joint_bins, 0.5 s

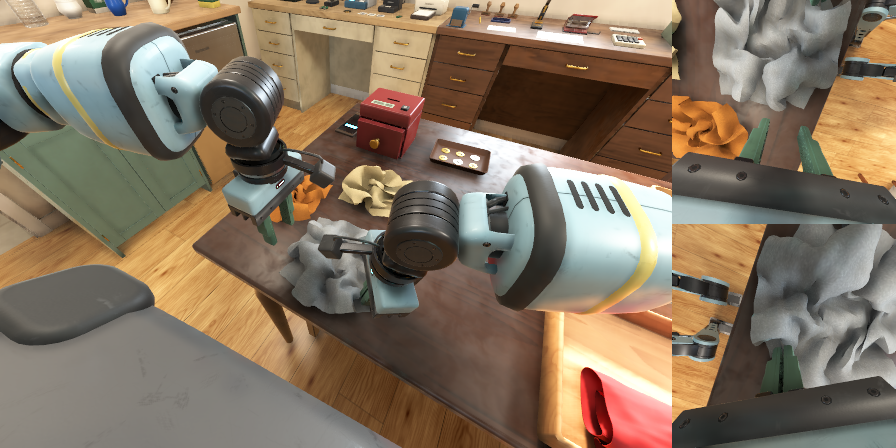R joints 127 10 -99 108 89 -71 -22, 404 59 21, -1 18 -98, 87 49 8, 2. L joints 139 56 -99 127 98 -88 -24, 422 233 95, 0 0 -100, -100 6 0, 39. Torso joints 288. Base. Head 25 50. Camera 220 32 424, 58 27 -77, 42 -91 0

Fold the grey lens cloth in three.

125 148 129 145 121 140 141 4 127 116 123 133 125 135 150 79 128 128 128 128 128 128
